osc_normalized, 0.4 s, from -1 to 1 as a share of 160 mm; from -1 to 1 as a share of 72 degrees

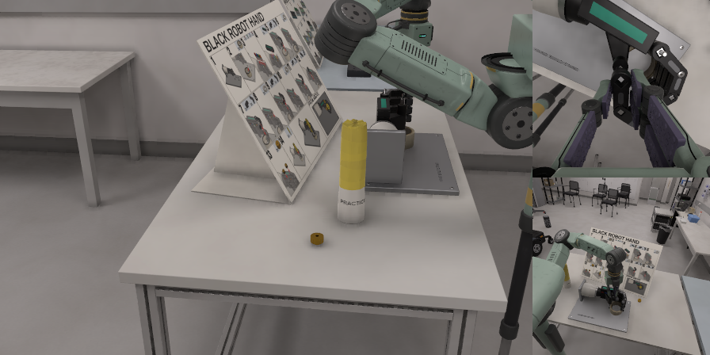R 401 -303 193, 1 0 -100, 47 -88 0, 21. Base. Camera 512 1155 609, 15 -89 -43, -99 -16 -2

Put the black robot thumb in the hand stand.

[0.003, 0.003, -0.166, -0.004, 0.005, 0.000, 1.00, 0.000, 0.000, 0.000]
